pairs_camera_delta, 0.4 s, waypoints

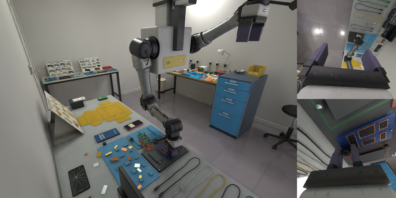R 139 301 816, 4 91 41, -40 -36 84, 26. L 379 -230 536, 2 91 40, -80 26 -54, 94. Base. Camera 1449, -2 -91 -40

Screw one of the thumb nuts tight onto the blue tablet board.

R: position x=+12 y=+0 z=-1 rotation rx=-0.2 ry=-0.5 rz=+1.2 | L: position x=+0 y=+0 z=+0 | base forward=+0 left=+0 turn_left=+0.0
